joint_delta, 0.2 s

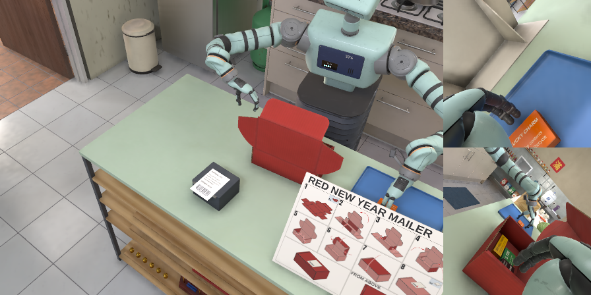R joints 69 68 -28 92 145 -94 -17, 549 -211 152, 3 20 -98, 12 97 20, 60, tips 12 3 104, 18 75 105, 4 76 105. L joints 57 72 -33 90 88 -72 39, 633 359 26, 0 0 -100, -99 17 0, 62, tips 13 -2 104, 17 -77 105, 3 -77 105. Torso joints 142. Base. Camera 1605 275 1102, -61 -34 -71, -50 87 1

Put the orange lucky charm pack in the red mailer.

R500500500500500500500501t500500500i500500500m500500500 L489494500498487513495491t500495500i500505500m500505500 B500500500
